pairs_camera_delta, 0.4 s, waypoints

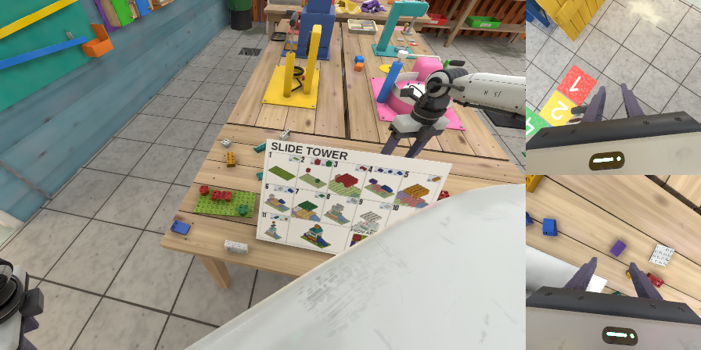R 423 -43 686, 0 66 75, 99 -9 8, 77. L -457 321 413, -33 75 58, -52 -66 55, 37. Base. Head -29 50. Camera 612, 0 -64 -77

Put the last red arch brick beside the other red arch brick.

R: position x=+144 y=+62 z=-2 rotation rx=+1.0 ry=+11.4 rz=+13.5 | L: position x=+0 y=+0 z=+0 rotation rx=-0.1 ry=-0.1 rz=+0.1 | base forward=+0 left=+0 turn_left=+0.0
